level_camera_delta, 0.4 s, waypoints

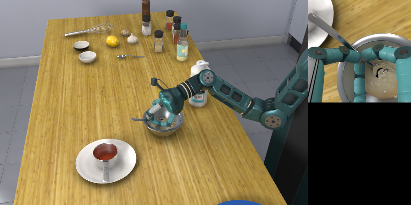R -15 789 926, -65 75 -6, 56 54 63, 1, tips 0 -6 135, 10 6 137, -8 5 137. Camera 1749, 0 61 80, 100 0 0

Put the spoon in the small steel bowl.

R500500500500500500509t500491501i504502499m496503499
